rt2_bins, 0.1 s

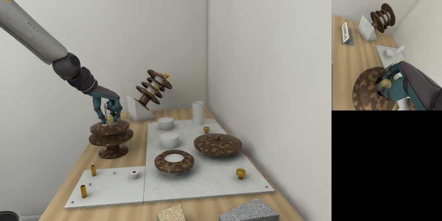R 422 369 952, 3 3 -100, 45 89 4, 18, tips 15 29 124, 24 61 124, 6 63 124, -10 43 56, -22 41 51. Base. Camera 853 -296 1197, -30 91 -28, 95 29 -5

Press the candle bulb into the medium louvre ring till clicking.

0 128 128 132 128 128 128 248 127 126 130 129 129 129 129 129 129 128 128 128 128 128 128 128 128 128
